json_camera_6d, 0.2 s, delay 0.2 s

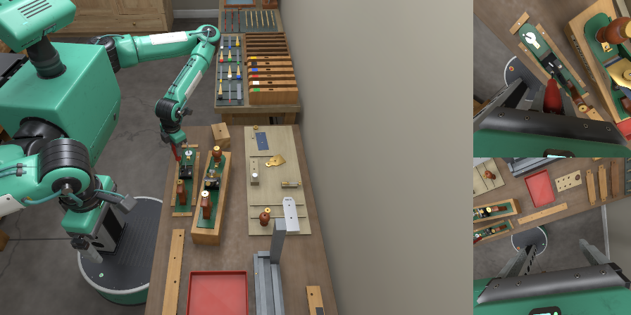R -268 152 657, 1 65 76, -12 75 -65, 110. L -239 -28 1263, 0 67 75, 65 56 -50, 27. Base. Camera 1116, -1 -65 -76
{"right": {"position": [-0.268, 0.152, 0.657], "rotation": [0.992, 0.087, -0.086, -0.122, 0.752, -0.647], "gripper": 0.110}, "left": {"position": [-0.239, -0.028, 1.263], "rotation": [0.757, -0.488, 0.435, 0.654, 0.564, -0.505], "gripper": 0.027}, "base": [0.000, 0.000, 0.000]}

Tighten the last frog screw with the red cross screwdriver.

{"right": {"position": [-0.268, 0.151, 0.657], "rotation": [0.992, 0.087, -0.086, -0.122, 0.752, -0.648], "gripper": 0.110}, "left": {"position": [-0.239, -0.024, 1.264], "rotation": [0.996, -0.065, 0.060, 0.089, 0.749, -0.657], "gripper": 0.000}, "base": [0.000, 0.000, 0.000]}
